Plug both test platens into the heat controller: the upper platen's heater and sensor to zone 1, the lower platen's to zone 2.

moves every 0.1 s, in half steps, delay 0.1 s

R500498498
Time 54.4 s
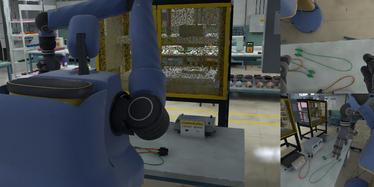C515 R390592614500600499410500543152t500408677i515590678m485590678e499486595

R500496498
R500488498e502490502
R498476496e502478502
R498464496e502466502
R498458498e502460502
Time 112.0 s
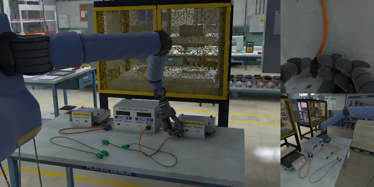C515 R548673669533591476444539573011t500457671i515490659m485491660e521531596

R502462470530486535500
R506472478534482536500m500495496e563500355
R508478479537480539500m500492494e553508356
R509482480538480541500m500489491
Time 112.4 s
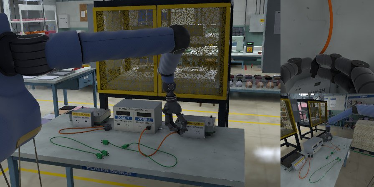C515 R547664663511599500430508571009t500458671i515488658m485492660e536527567

R512484481538480544500m500486489
R515484481538480544500
R516486482537480545500
R515486483537480545500
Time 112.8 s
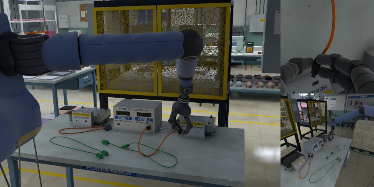C515 R549662660481595524424470557008t500460670i515488658m485493661e543531541

R515486483535480546500
R515488481534480548500
R515488483534480548500
R515492483531480548500
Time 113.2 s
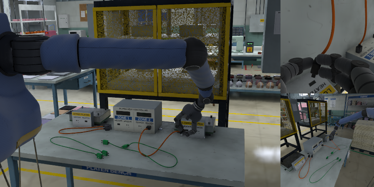C515 R551659658452579539431439538008t500460670i515488658m485493661e544539533

R512492486528480547500
R510496490526482545500
R511502495522486540500
R508516503516490529500
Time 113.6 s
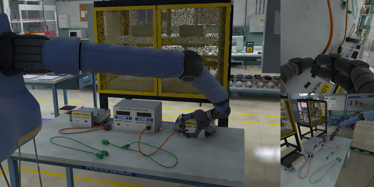C515 R554657655422546543455412512008t500460670i515488658m485493661e542551542

R505524511509494516500
R500516511
hold
hold
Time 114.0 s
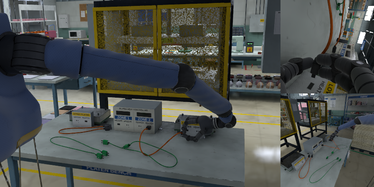C515 R556661657415532542467406504008t500460670i515488658m485493661e537564553

R497496497
hold
hold
R496494501497500491500
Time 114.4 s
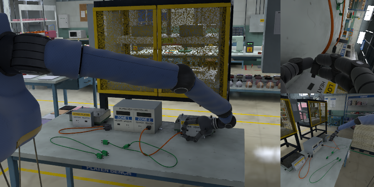C515 R556661657415532542467406504008t500460670i515488658m485493661e537565553

R494494500491500481500
R492492497488502473500
R489494497485502467500
R489494497483500461500e508430500
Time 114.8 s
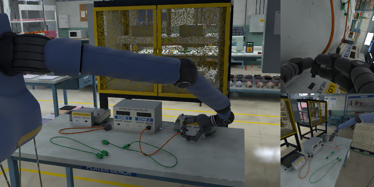C515 R555661657419543541457410508008t500460670i515488658m485493661e539556550

R487494498479500454500e507436502
R489494497479500448500e509442492
R486496494477500447500
R485496495477500447500
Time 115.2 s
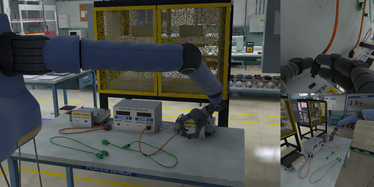C515 R554662657437570534432429519008t500460670i515488658m485493661e542542545

R484496498477500447500
R484498501477500447500
R483502502477500447500e495478532
R482504504477502447500e492488544
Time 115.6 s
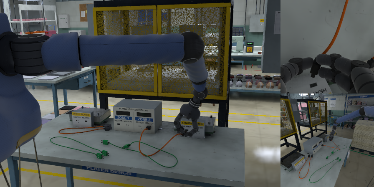C515 R552663656468592522412463528008t500460670i515488658m485493661e543532543

R483506505477502447500
R483510505477502447500e481496579
R483512505479502448500e478514584
R484514504480502453500
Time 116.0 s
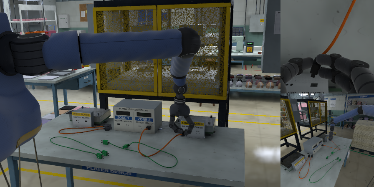C515 R551665657504600508405502532008t500460670i515488658m485493661e540529552

R487518504483500461500
R487524504488500473500
R491530503493502484500
R496526498
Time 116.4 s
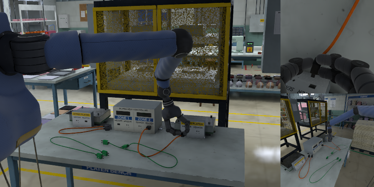C515 R549669657531595497410531531008t500460670i515488658m485493661e536531567

hold
hold
hold
hold
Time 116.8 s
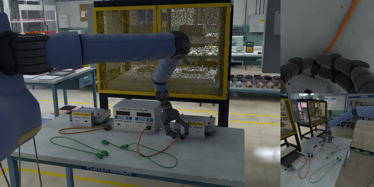C515 R549672658534594496411533531008t500460670i515488658m485493661e535533570

R496498498
R497502497
R497506497
R499506499
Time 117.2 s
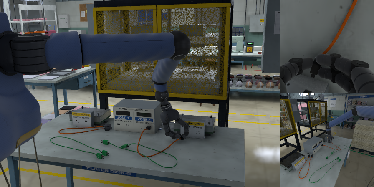C515 R549673657534594496411533531008t500460670i515488658m485493661e535533570

R497506500
R497504500
R497504500
R497506497
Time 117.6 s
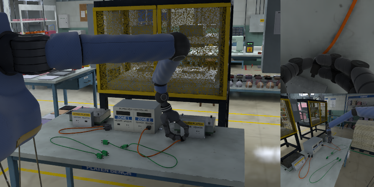C515 R549675658534594495411533531008t500460670i515488658m485493661e534534571

R497504497
R499494499
hold
hold
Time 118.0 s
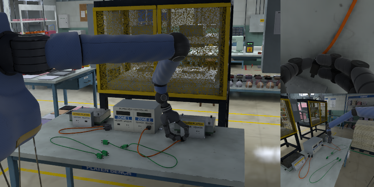C515 R549675658534594496411533531009t500459670i515488658m485492661e534535571

hold
R496496498
hold
R497496497t500489502m500493496
R497496497t500484500m500490493
Rt500483499m500487490
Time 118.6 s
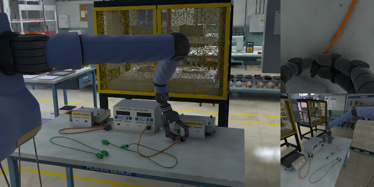C515 R549675657534594496411533531010t500458671i515488658m485491660e534534571

Rm500492493
Rt500502500m500501501
Rt500508501m500506505
Rt500509502m500507506
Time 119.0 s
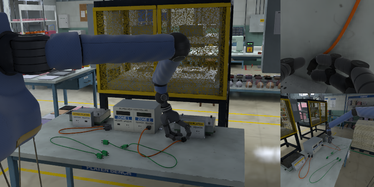C515 R549675657534594496411533531020t500442670i515488658m485480651e534534570

hold
hold
Rt500504499
Rt500503498m500501500
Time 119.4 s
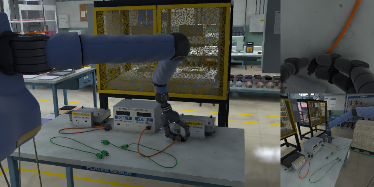C515 R549675657534594496411533531014t500451672i515488658m485487657e534534570

Rt500501498
Rt500500498m500501500
hold
Rt500496500
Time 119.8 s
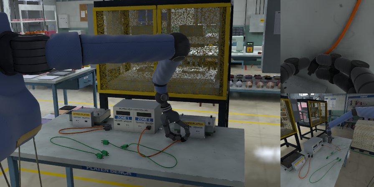C515 R549675657534594496411533531014t500452670i515488658m485488658e534534570

Rt500493501m500499500
Rt500493503
hold
Rt500498503
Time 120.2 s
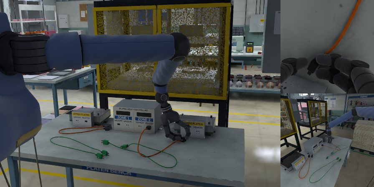C515 R549675657534594496411533531018t500447670i515488658m485488658e534534570

hold
hold
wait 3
R497496500501502499500
R499498501500506497500
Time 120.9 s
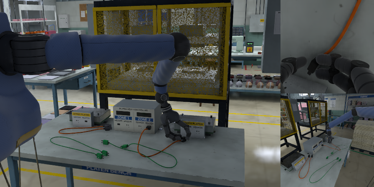C515 R549675657534594496411533531021t500444674i515488658m485488658e534534570

R499498501500508497500
R499498501500508497500t500500499
R497496500500508497500
R499496501500508497500
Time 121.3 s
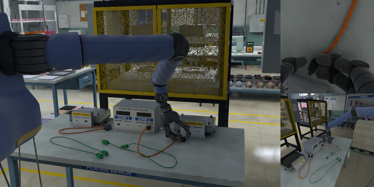C515 R550676658535594494413535535021t500444674i515488658m485488658e534535572

R499496501500508497500
R499498501500508497500
R497496503500506497500
R499496501500508497500
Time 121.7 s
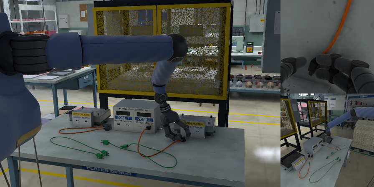C515 R550676658536593492416536541021t500444673i515488658m485488658e533536574

R499496501500508497500
R499498501500508497500
R498496504500506497500
R497496503500508497500
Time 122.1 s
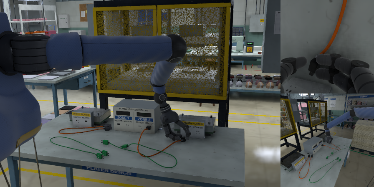C515 R550676659537592490419538545021t500444673i515488658m485488658e532537577

R499498501500508497500
R499498501500508497500
R499498501500508497500
R499498501500508497500
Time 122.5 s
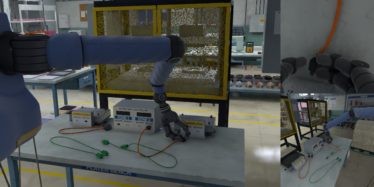C515 R550676660538592488422539550021t500444673i515488658m485488658e530537579

R499498501499508499500
R499496501499506499500
R497496500500506497500
R497496500500508497500
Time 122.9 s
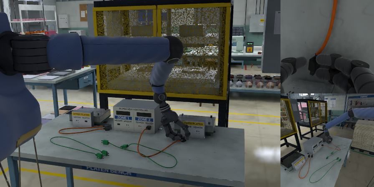C515 R550676660539591486426540554021t500444673i515488658m485488658e529538581

R499498501500508497500
R500498503500508497500
R499498501500508497500
R499496501500508497500
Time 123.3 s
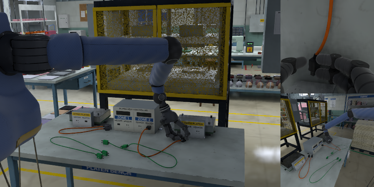C515 R551677661539590483430541558021t500444673i515488658m485488658e528539584

R499496501497508497500
R499496501499506499500
R496496501500504497500
hold
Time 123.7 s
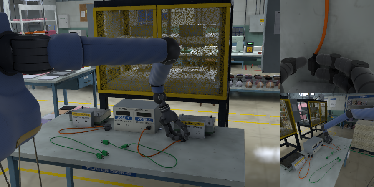C515 R551677661540590481433543561021t500444673i515488658m485488658e526540586

R497496497500500500500
hold
hold
R497496500
